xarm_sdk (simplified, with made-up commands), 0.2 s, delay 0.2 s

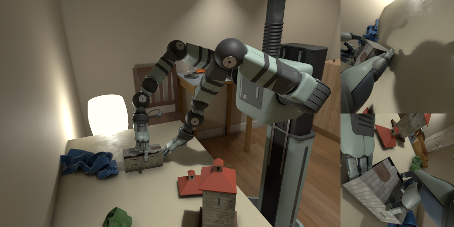R 586 -34 69, 19 -8 -98, 11 99 -6, 42, tips 13 12 90, 19 95 102, 5 37 63, -8 34 56. L 443 -30 2, -12 4 -99, -94 32 13, 25, tips 47 -87 62, 22 -120 81, 4 -129 85, -15 -121 84. Base. Camera 721 756 568, -29 -87 -40, -94 33 -5
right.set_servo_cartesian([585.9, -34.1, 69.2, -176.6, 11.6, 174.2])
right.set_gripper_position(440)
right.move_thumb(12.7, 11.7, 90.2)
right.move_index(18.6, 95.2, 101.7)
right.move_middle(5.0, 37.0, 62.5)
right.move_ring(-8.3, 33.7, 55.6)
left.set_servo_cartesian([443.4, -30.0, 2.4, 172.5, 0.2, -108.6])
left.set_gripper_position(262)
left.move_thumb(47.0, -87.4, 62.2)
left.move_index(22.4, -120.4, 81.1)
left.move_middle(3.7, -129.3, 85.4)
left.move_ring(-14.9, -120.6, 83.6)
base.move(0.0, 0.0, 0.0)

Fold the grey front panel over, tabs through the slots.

right.set_servo_cartesian([586.8, -34.4, 67.5, -176.7, 11.6, 174.2])
right.set_gripper_position(425)
right.move_thumb(13.2, 10.9, 90.2)
right.move_index(17.6, 91.2, 102.7)
right.move_middle(5.1, 36.9, 62.5)
right.move_ring(-8.3, 33.7, 55.7)
left.set_servo_cartesian([441.0, -28.3, -2.8, 170.3, 0.2, -108.4])
left.set_gripper_position(101)
left.move_thumb(46.7, -86.9, 62.2)
left.move_index(22.5, -120.5, 81.0)
left.move_middle(2.7, -117.7, 95.2)
left.move_ring(-14.5, -122.4, 80.9)
